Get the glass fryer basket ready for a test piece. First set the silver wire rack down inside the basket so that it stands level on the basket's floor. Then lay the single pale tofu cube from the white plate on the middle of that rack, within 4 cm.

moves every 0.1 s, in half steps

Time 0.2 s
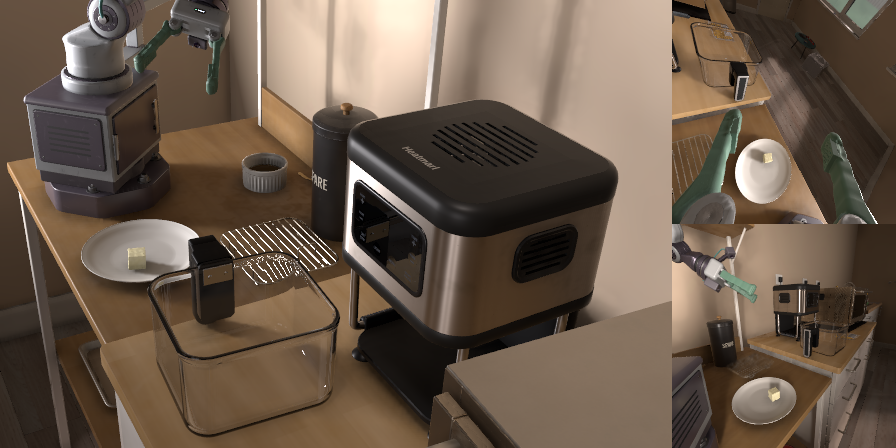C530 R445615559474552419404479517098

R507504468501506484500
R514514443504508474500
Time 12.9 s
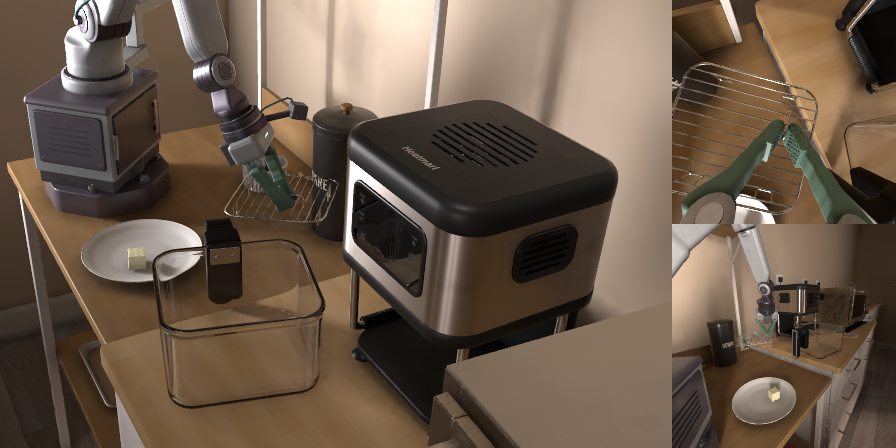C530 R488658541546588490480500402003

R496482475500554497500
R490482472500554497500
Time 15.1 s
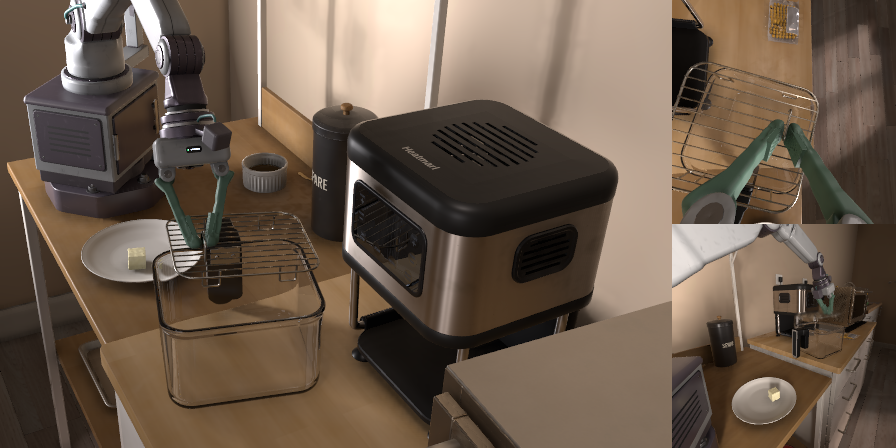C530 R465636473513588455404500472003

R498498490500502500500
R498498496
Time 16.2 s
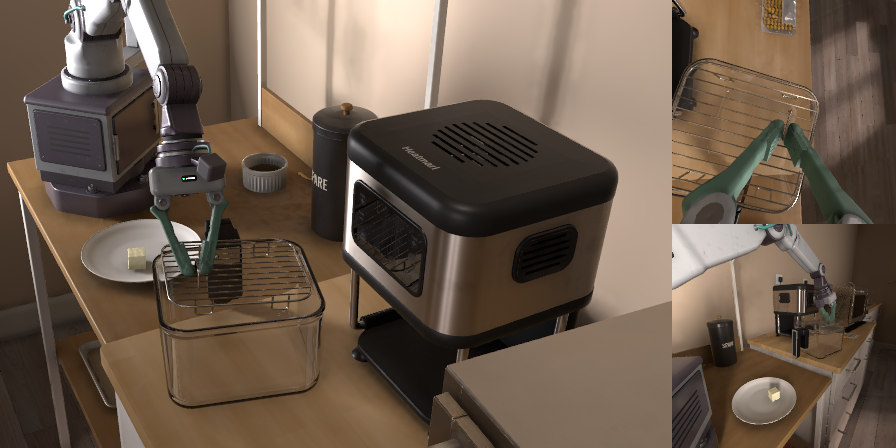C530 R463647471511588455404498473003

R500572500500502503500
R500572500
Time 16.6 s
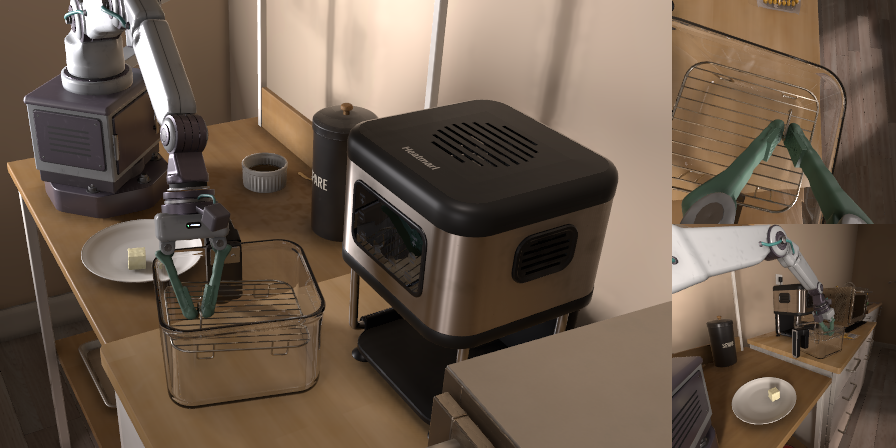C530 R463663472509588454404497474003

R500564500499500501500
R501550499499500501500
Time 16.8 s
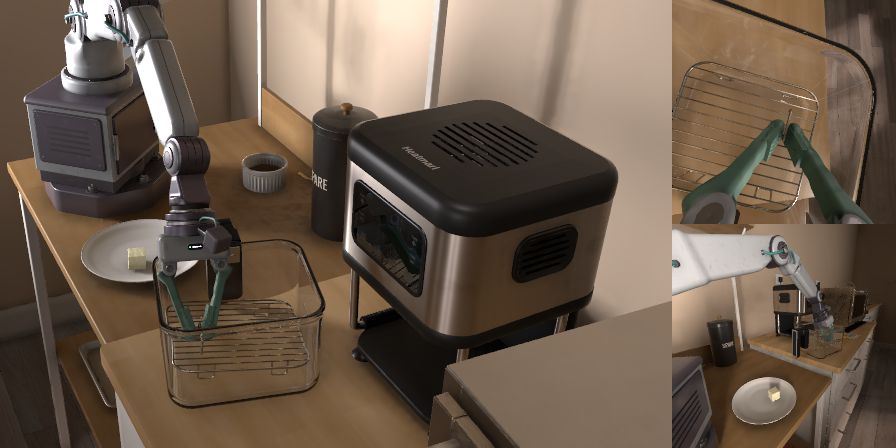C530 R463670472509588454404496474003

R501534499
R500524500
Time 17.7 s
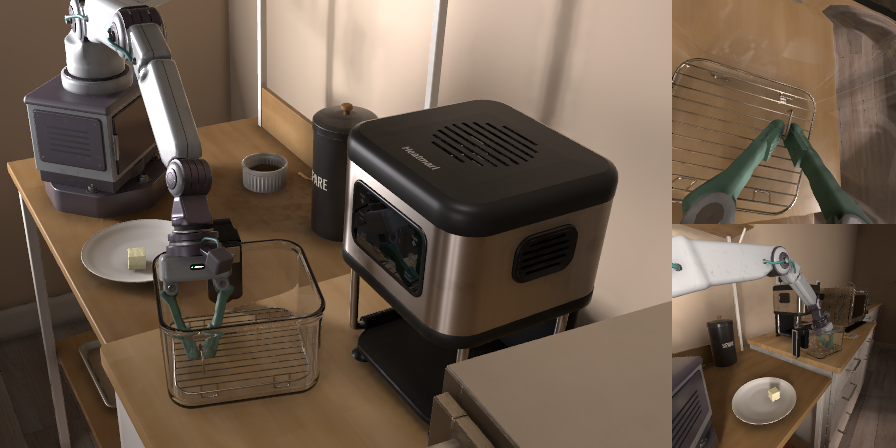C530 R463676471508588453404495474003

R499496501
hold
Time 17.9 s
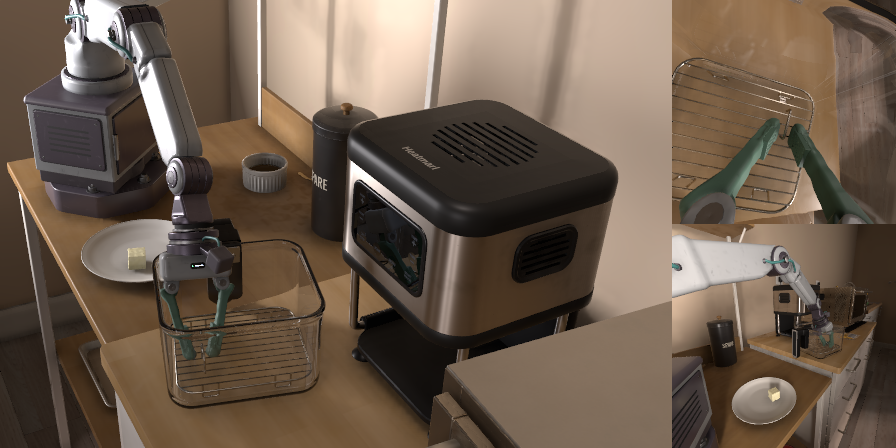C530 R463675472508588454404495474017

R500500500
R500498500
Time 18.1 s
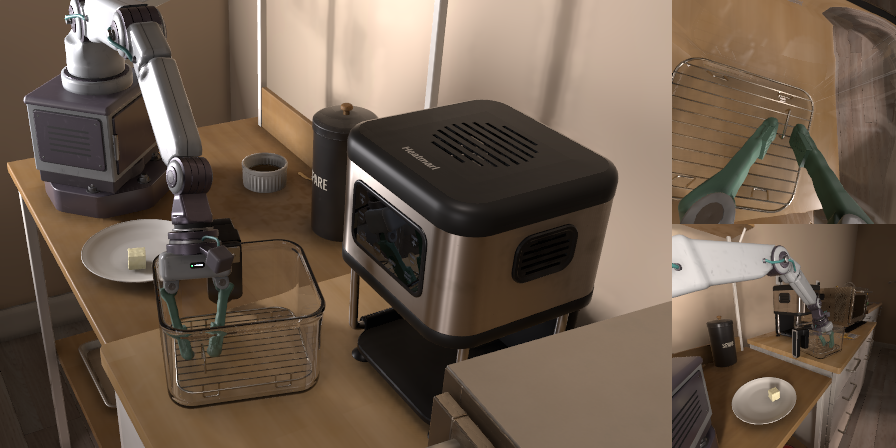C530 R463675472508588454404495474017

R501486499499500499500
R501468499497500497500
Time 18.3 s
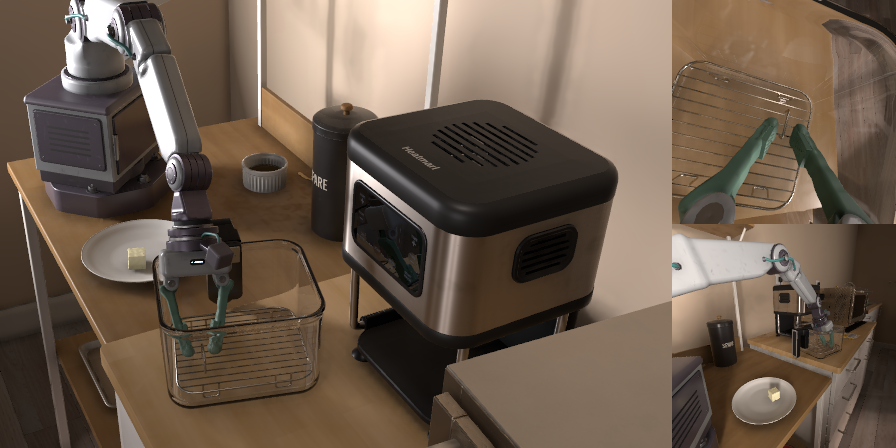C530 R463673471509588453404495474017

R500442500494498497500
R500420506491494498527
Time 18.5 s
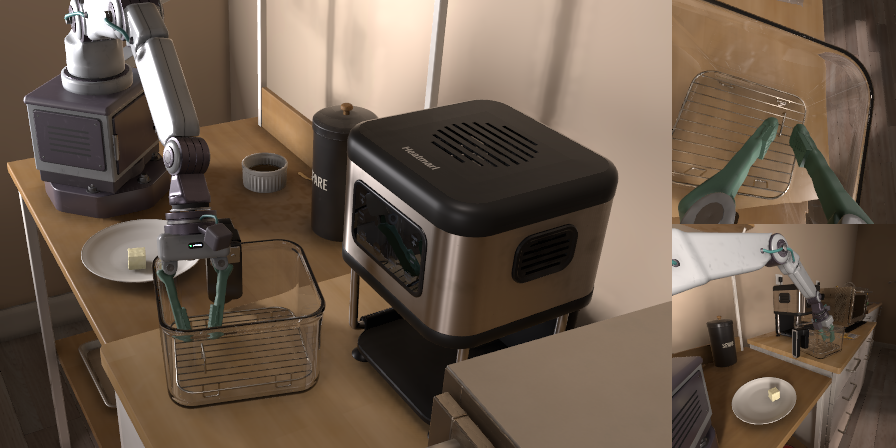C530 R463666471510586451404496473017

R502410518489488498500
R503412530486482495500
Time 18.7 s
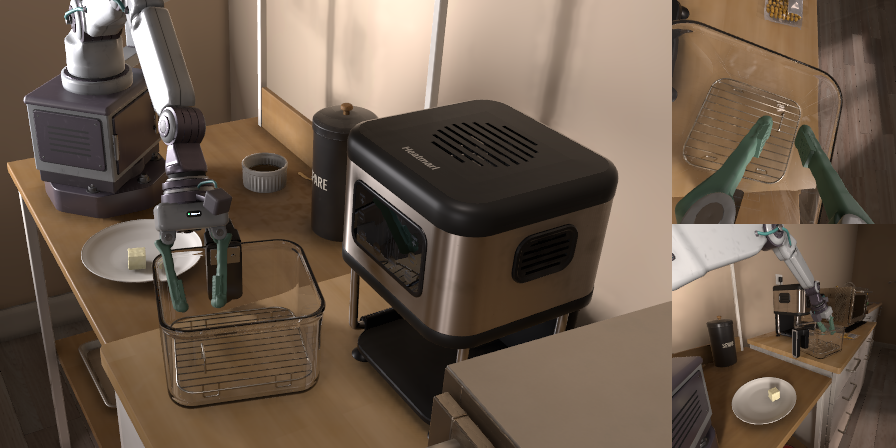C530 R464656474514584447406496468040

R494426543486480495500
R479444551489482498500
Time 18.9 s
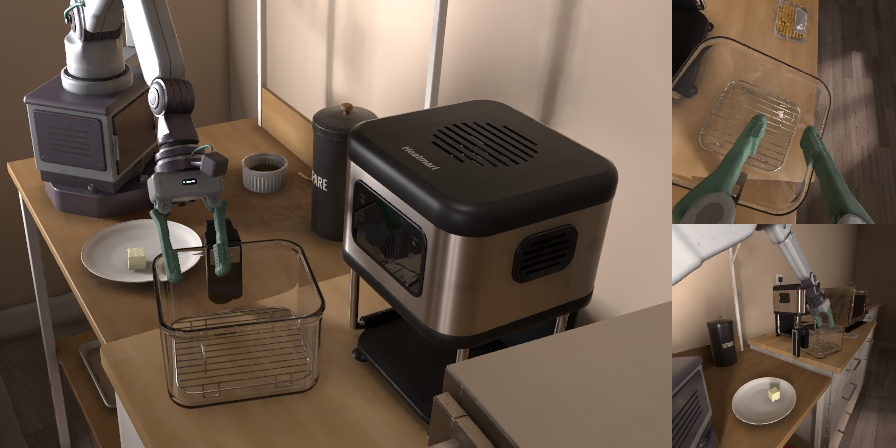C530 R463648479520580444408495461044

R468464557491488498500
R458478562494494492500
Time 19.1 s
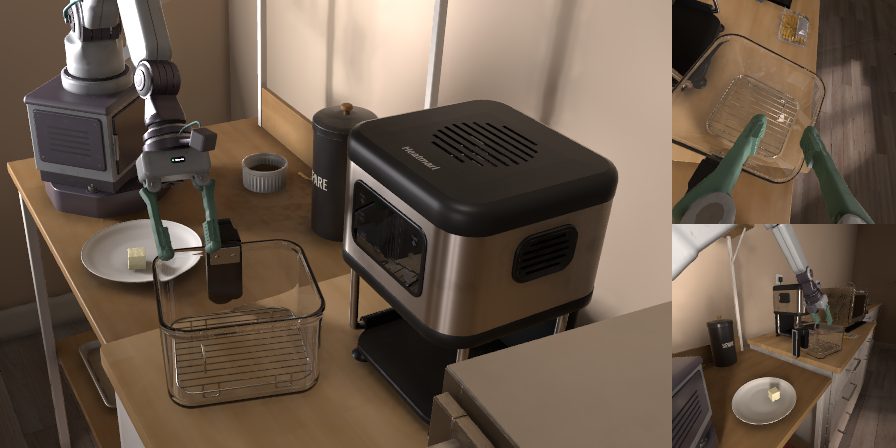C530 R459644485524578442410495457044

R459492570497500489500
R460502574498506487500
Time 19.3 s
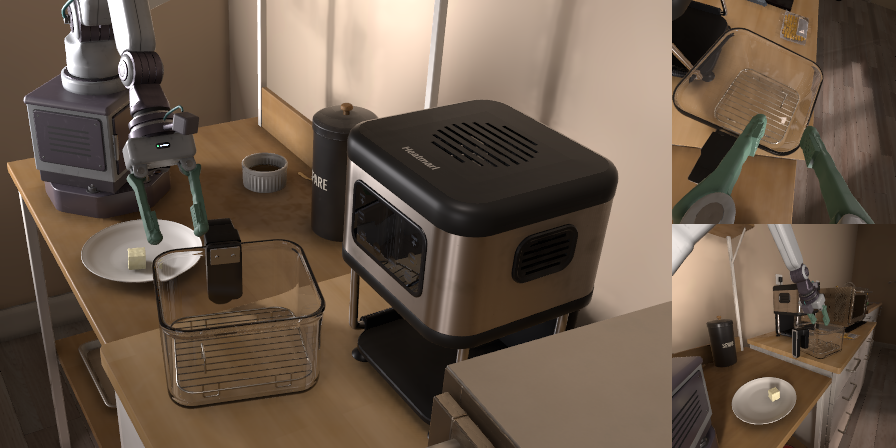C530 R454643493527576441409499458044

R457512585501510487500
R453522600503514484500
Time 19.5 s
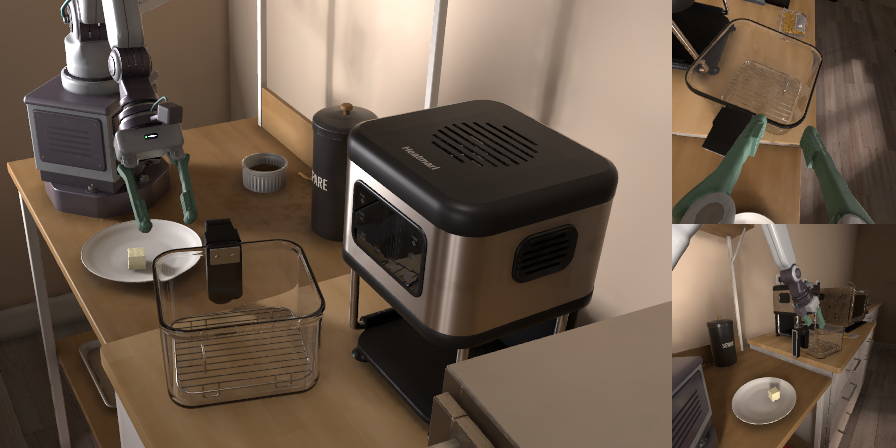C530 R451644500528575440408503460044

R451532609509518487500
R448538612515522492500
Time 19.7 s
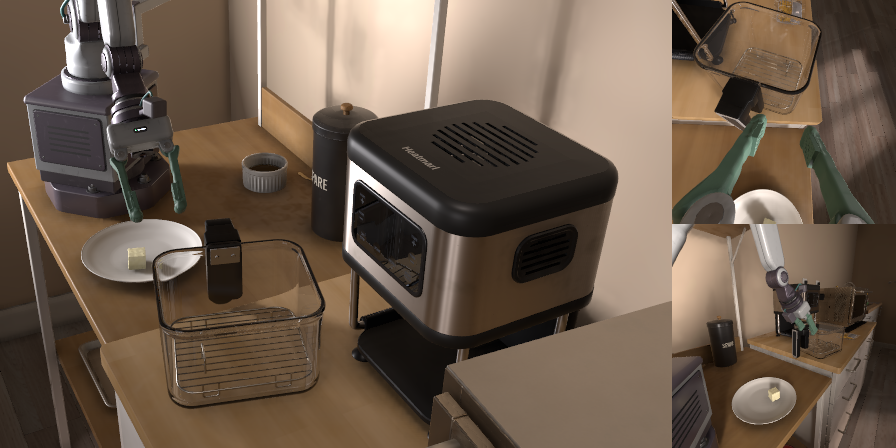C530 R445647512529575440406509466044

R448548609525524499500
R451560606534522507500
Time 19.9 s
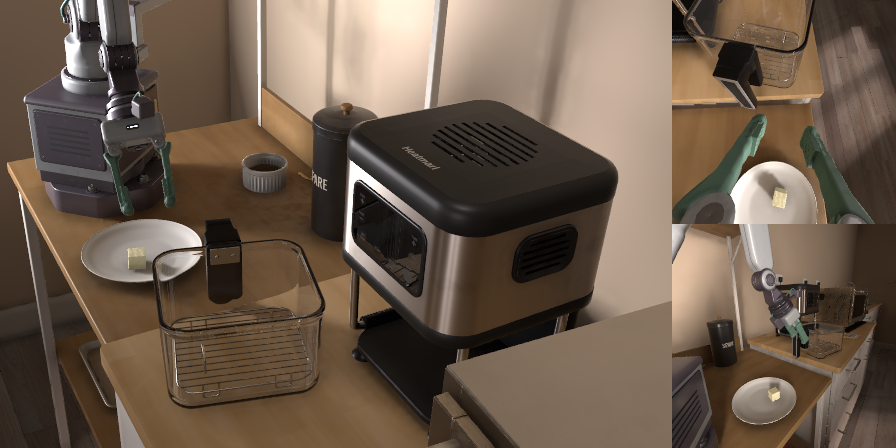C530 R438653527523581446403513478044

R453576600542520513500
R456588595546516517500
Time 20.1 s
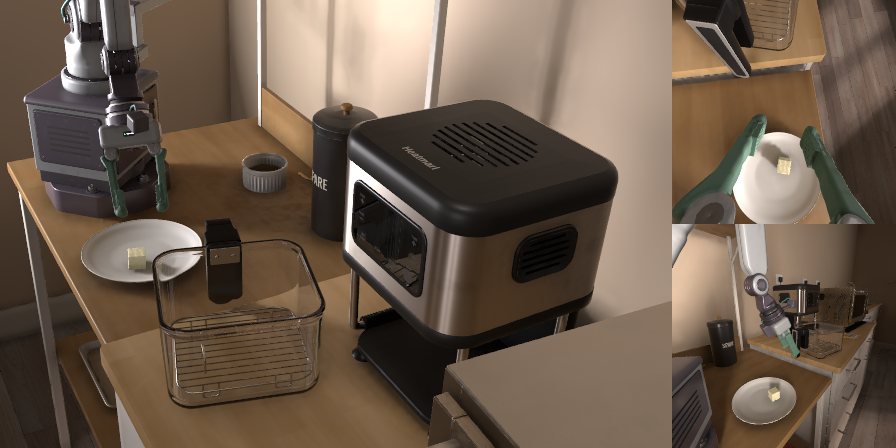C530 R433662538515589458401510487044

R464590583541510518500
R471584565531502517500
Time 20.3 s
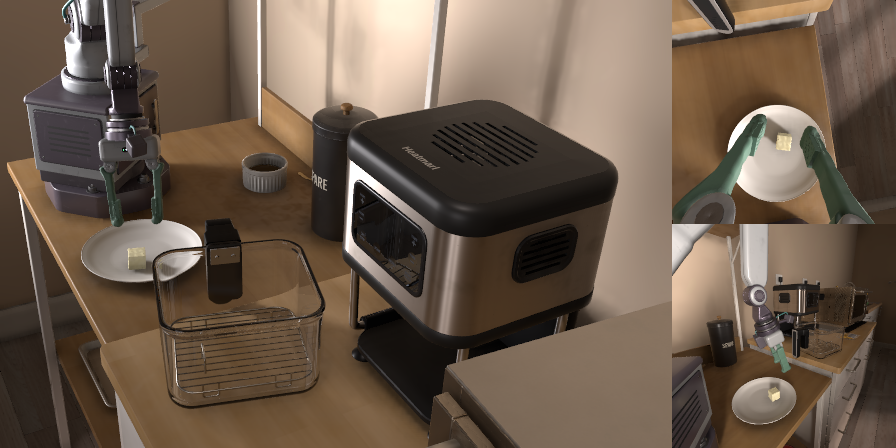C530 R429671546508595470401505490044

R480562544519498512500
R489540525510498507500
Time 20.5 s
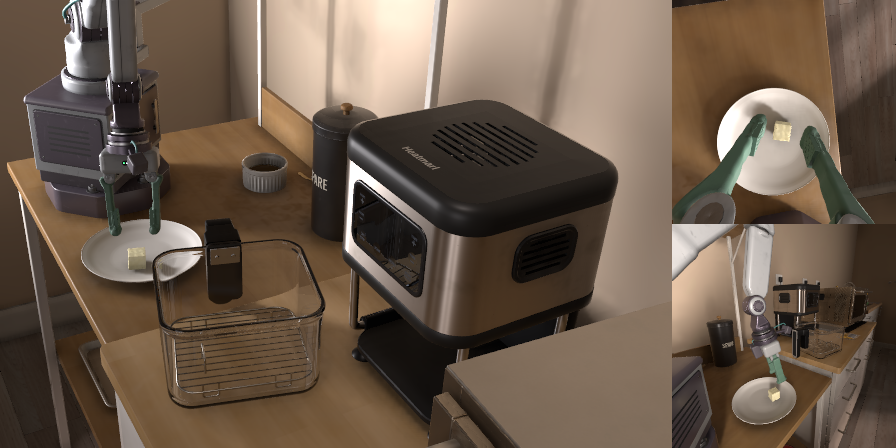C530 R427677551504597476401502490044

R496522513
R499510504
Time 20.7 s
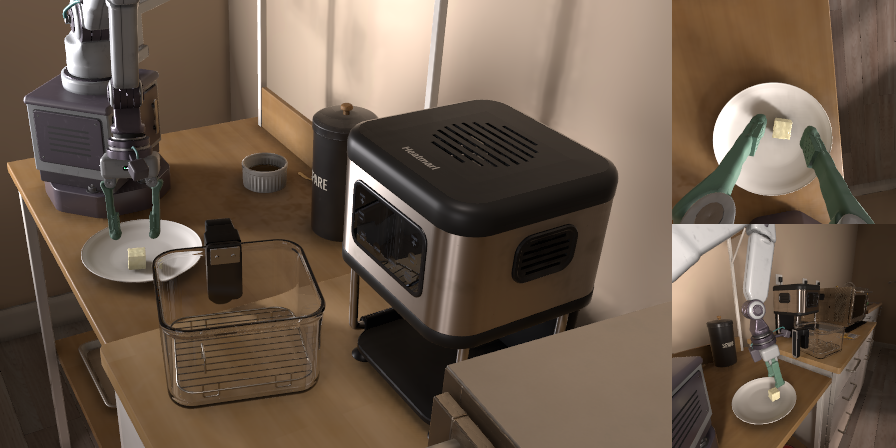C530 R427679551504597477401501489044

hold
hold
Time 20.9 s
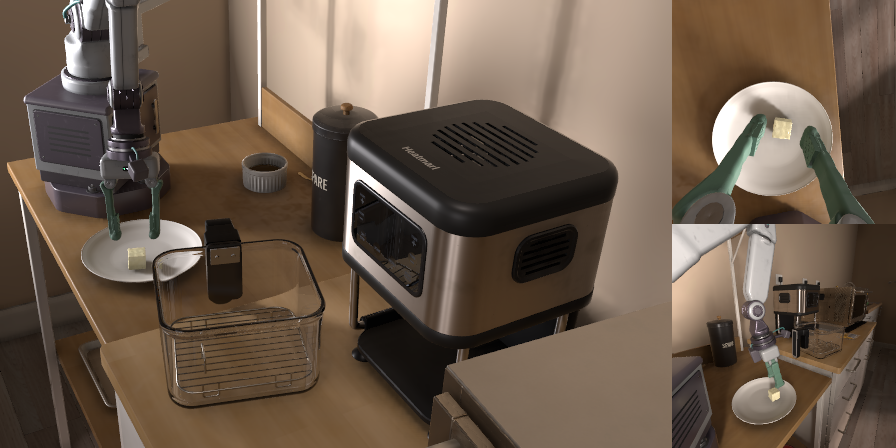C530 R427679552504597477401501489044

R499518504497498500500
R498538509496498502500
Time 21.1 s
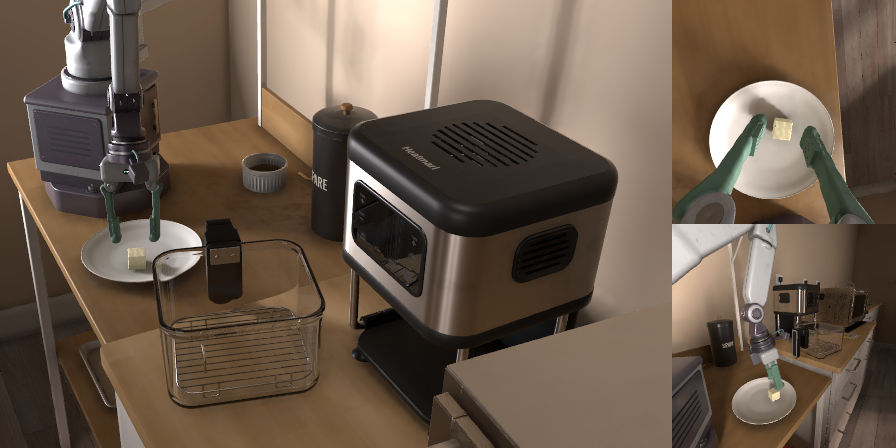C530 R427682552504597476401501489044

R499550510492500500500
R499552507489500501500
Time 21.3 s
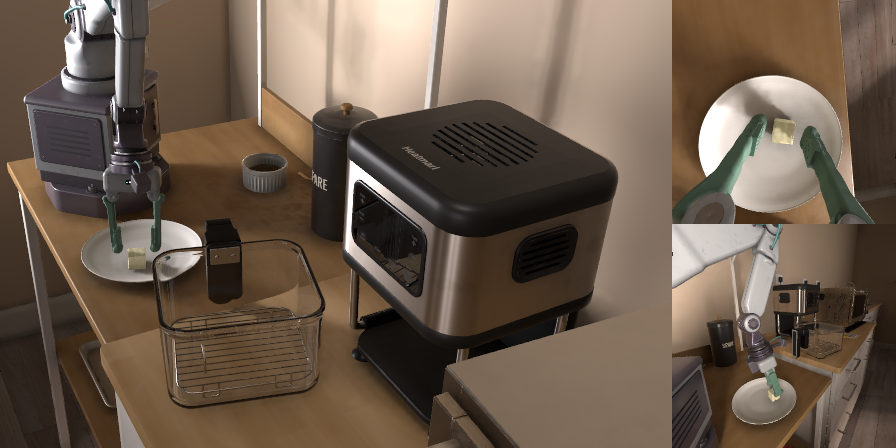C530 R427688553504596472401500489044

R497540506492498500500
R500524503
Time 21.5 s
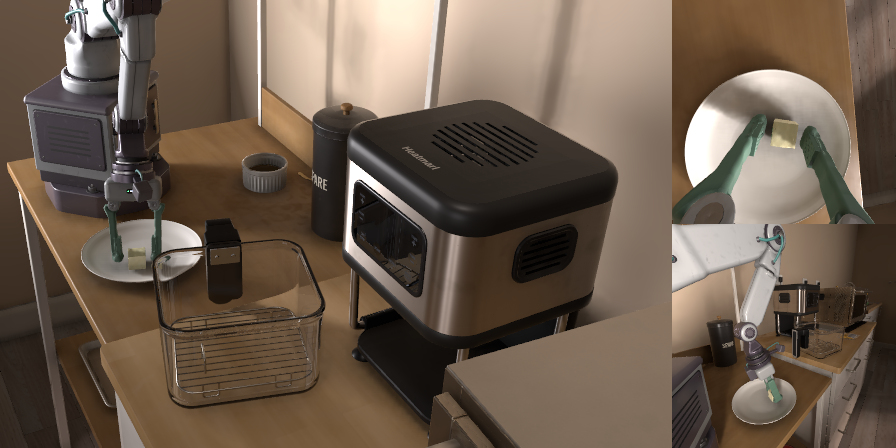C530 R426692554504595470401500488044

R501512501497500500500
R500506500
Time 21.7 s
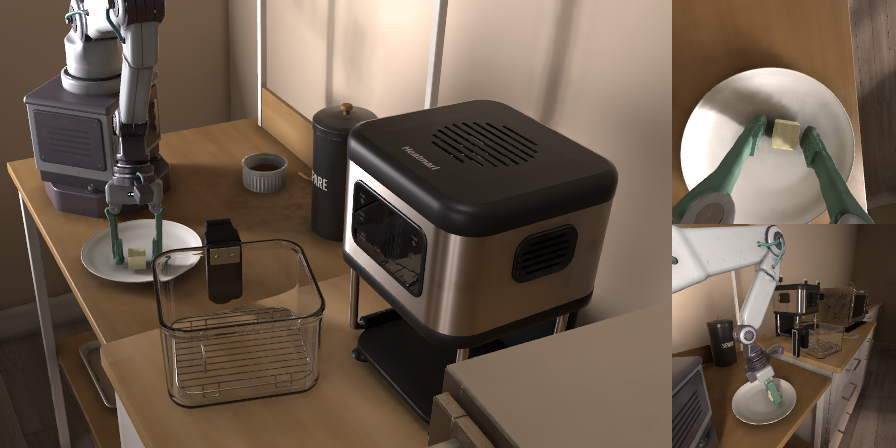C530 R427693554504595469401500488044

hold
hold
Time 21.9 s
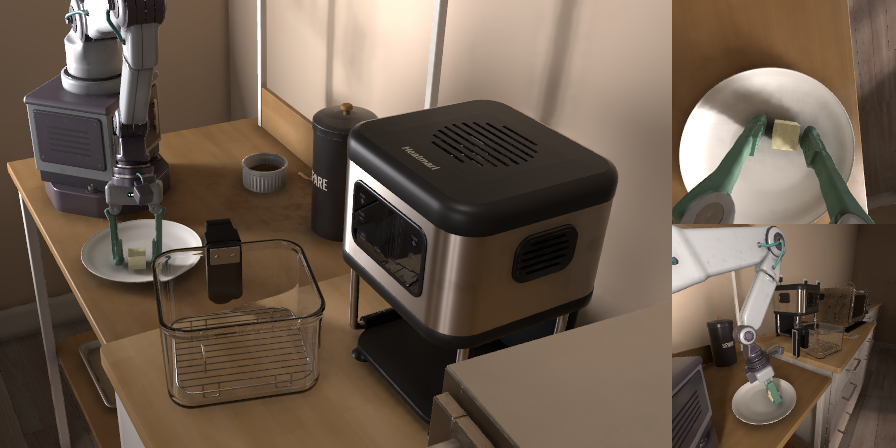C530 R427693554504595469401500488044

R500500500500500500481
hold
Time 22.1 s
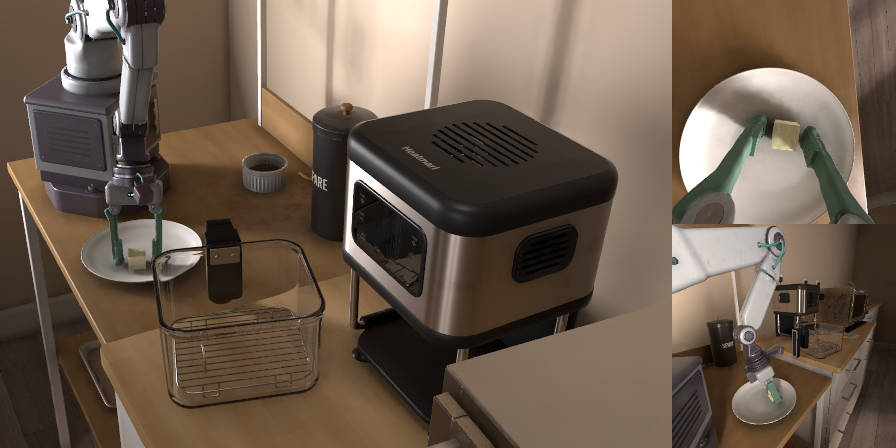C530 R427693554504595469401500488044

hold
hold
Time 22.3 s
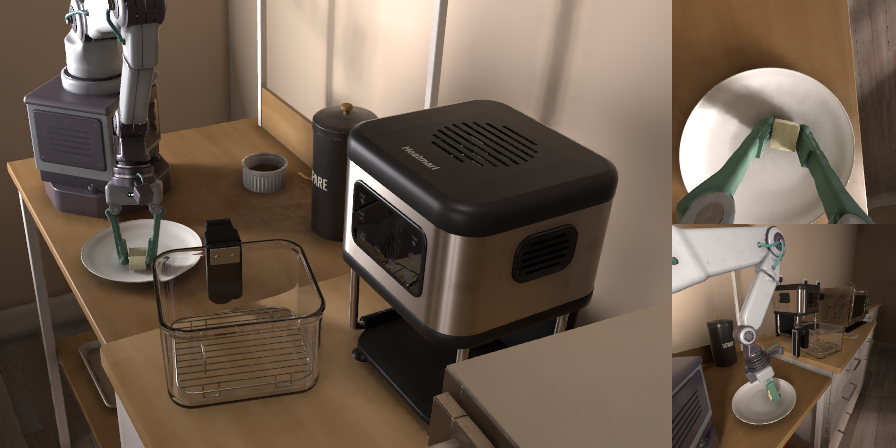C530 R427693554504595469401500488026

R500498500
R500488500503500500500
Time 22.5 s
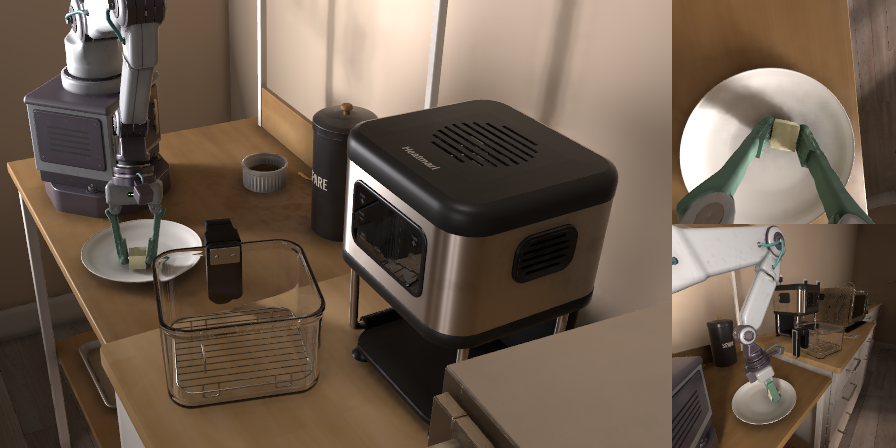C530 R427693554504595469401500488026

R500476500506500500500
R503462497508500500500
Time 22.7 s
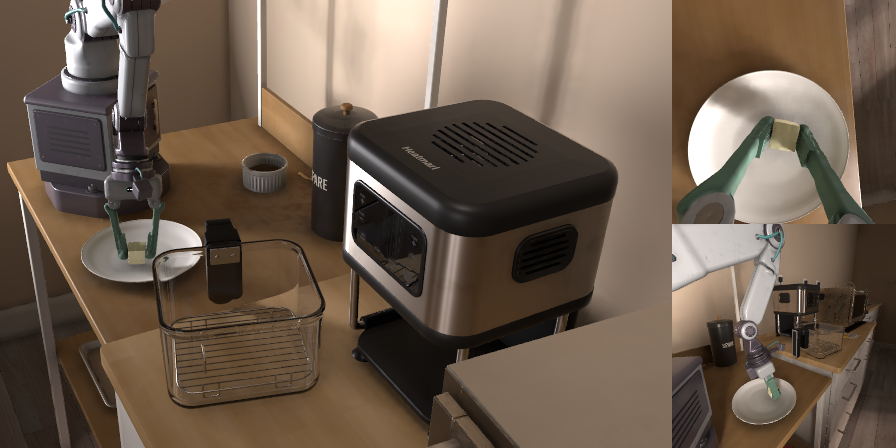C530 R427690554504596471401500488026

R504452496510502501500
R503450494508502500500
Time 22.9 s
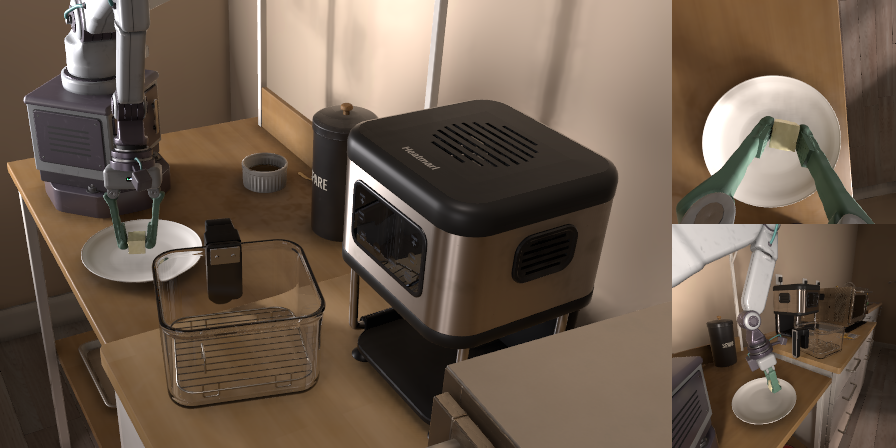C530 R427684553503597475401500489026

R501458496507500498500
R501476499
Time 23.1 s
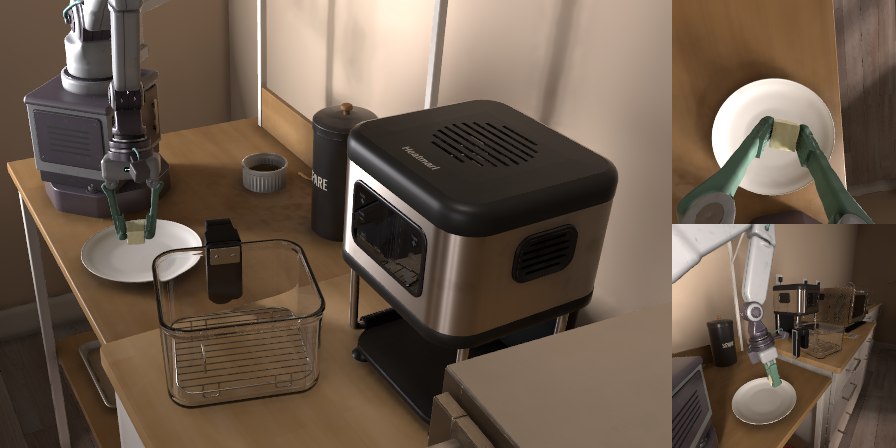C530 R427680553504597477401501489026

R501494499501500501500
hold
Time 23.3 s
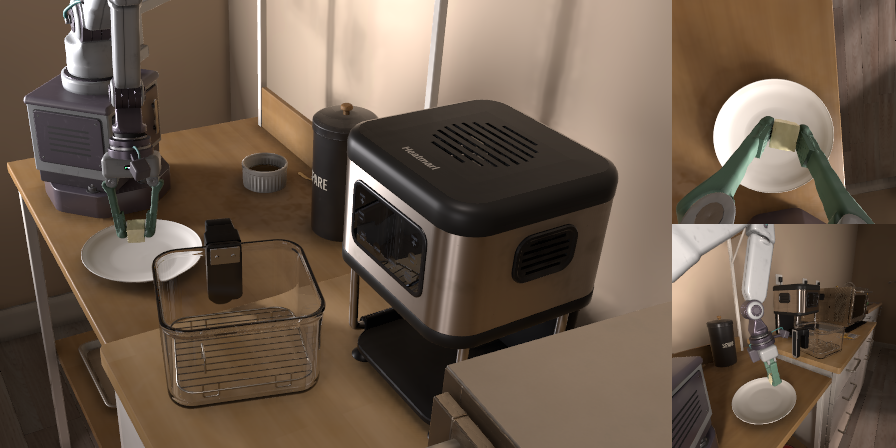C530 R427679552503597478401501489026

hold
R503486494499506499500
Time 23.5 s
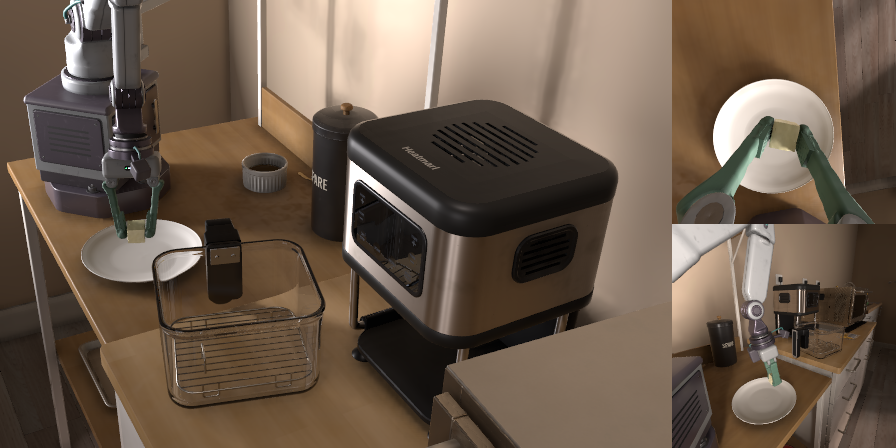C530 R427679552503597478401501489026

R505468488496512499500
R512446478491518495500
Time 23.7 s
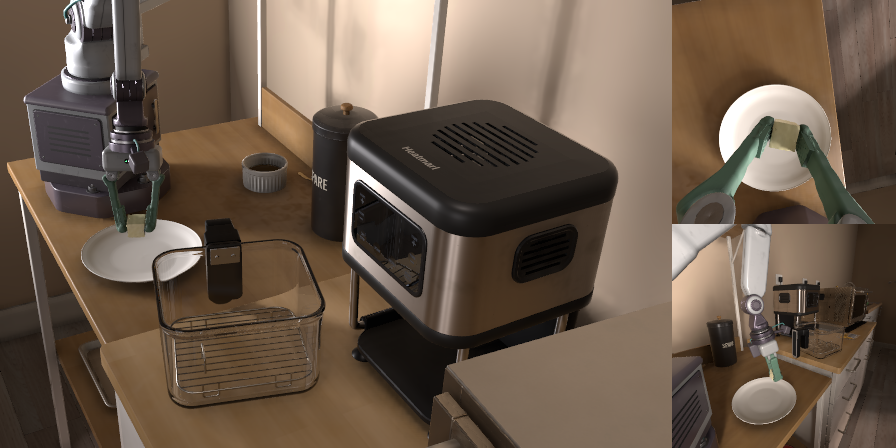C530 R428676551503597476400501493026

R519428466487522491500
R529416453478518486500
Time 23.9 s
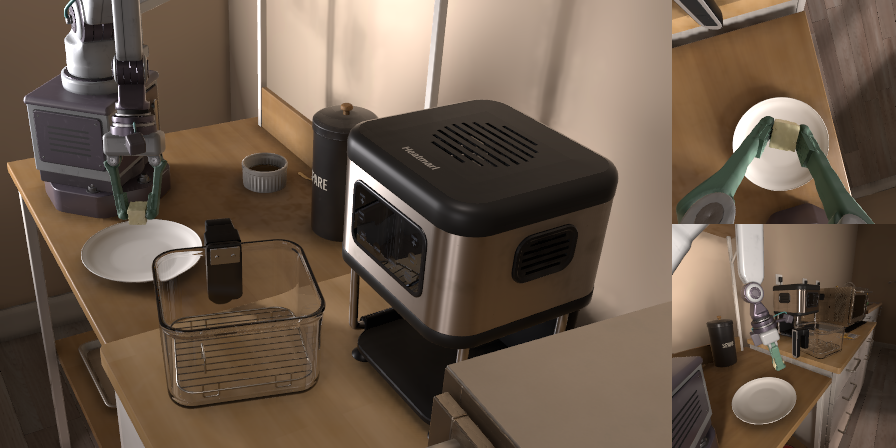C530 R431666546504595469400505503026

R538414440469510483500
R546420428467502483500
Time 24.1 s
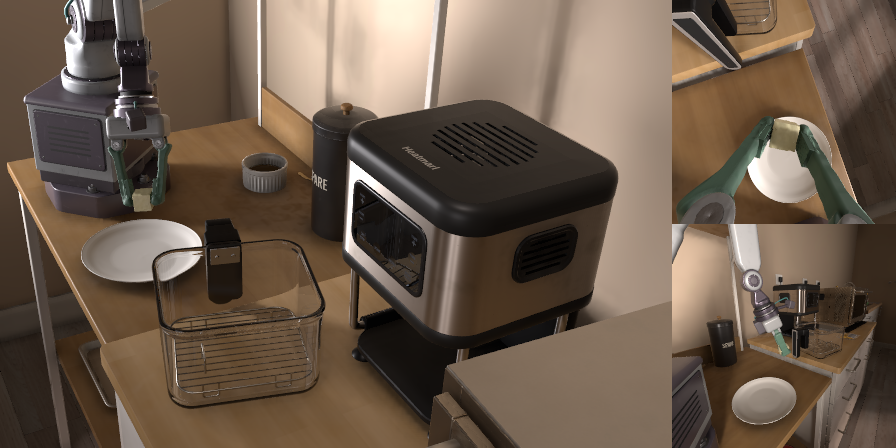C530 R435656539509590457401512505026

R552428421467494483500
R556440416472490486500
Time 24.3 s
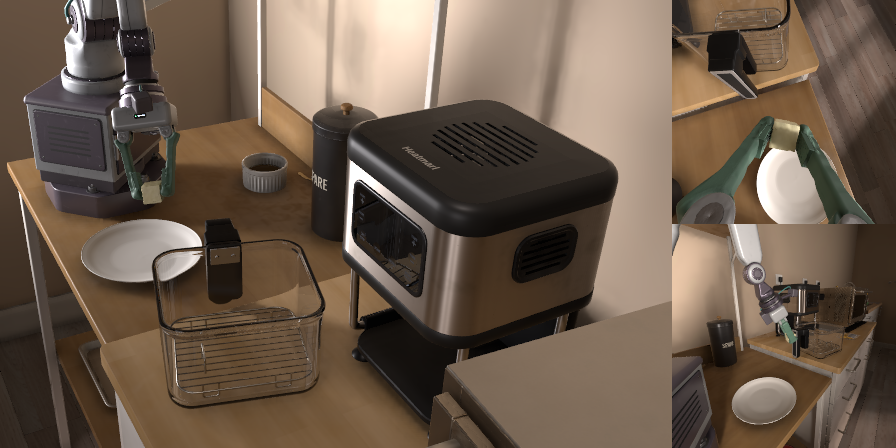C530 R441649530516584448402519500026

R559452410480488490500
R561464407488484495500
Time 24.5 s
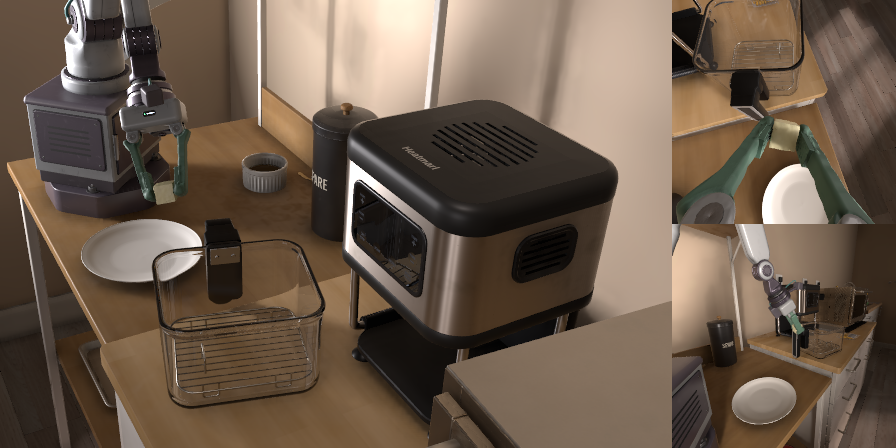C530 R448644520521580443403521494026

R560476409496482496500
R557486412501482501500
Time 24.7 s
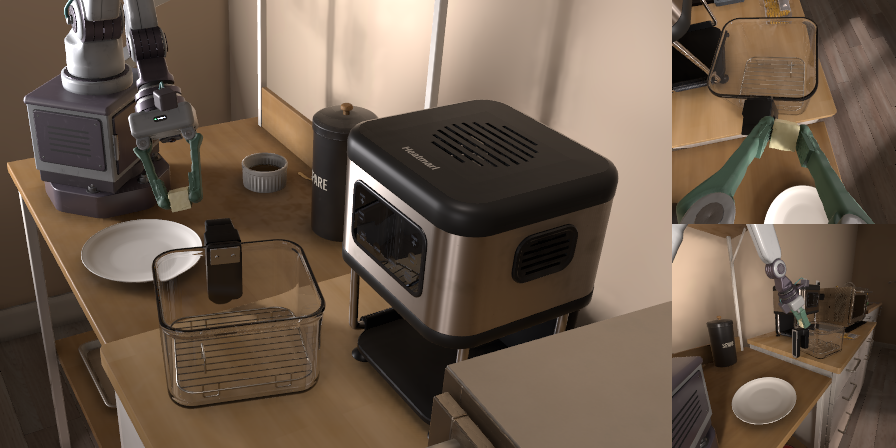C530 R453643512525579444403522488026

R554494419505484507500
R550502426506486508500
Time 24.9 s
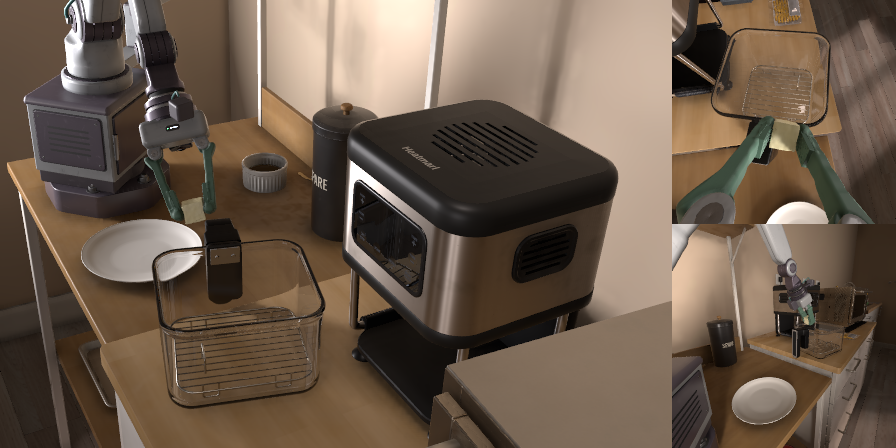C530 R460642501526581448404519482026

R546508431506488511500
R543516434508488512500
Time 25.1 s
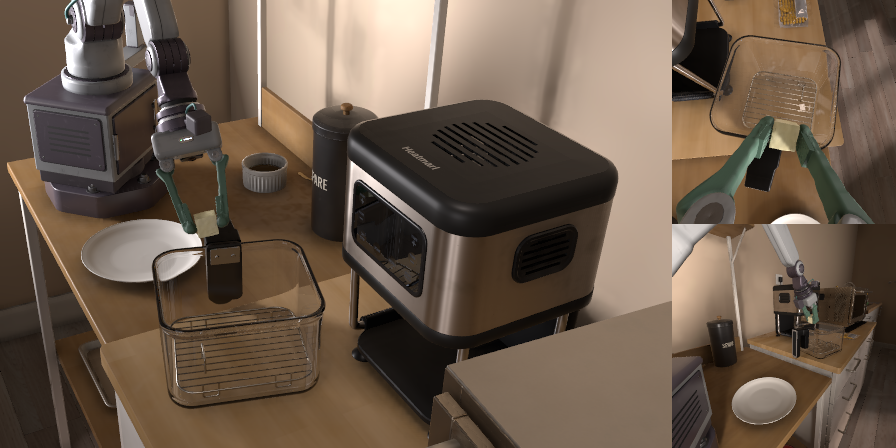C530 R464642495525583450404517479026

R540524437508490512500
R537532444508492512500
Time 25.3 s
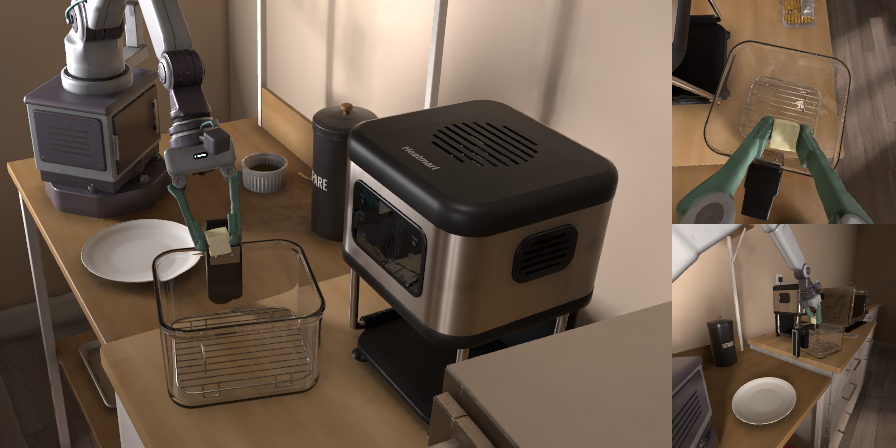C530 R469646487522586455404512475026

R534540450506494514500
R527554457508494515500
